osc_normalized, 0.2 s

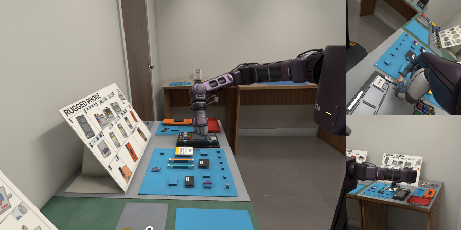R 452 -175 43, -12 -1 -99, -7 100 -1, 6, tips 15 25 90, 15 50 92, 6 38 54, -9 35 48, -18 34 44. Base. Camera 432 606 411, 18 -93 -32, -98 -18 -4

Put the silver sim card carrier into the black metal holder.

[-0.186, -0.078, -0.006, -0.009, 0.024, 0.028, 1.00, 0.000, 0.000, 0.000, 0.000, 0.000, 0.000, 0.000, 0.000, 0.000, 0.000, 0.000, 0.000, 0.000, 0.000, 0.000, 0.000, 0.000, 0.000]
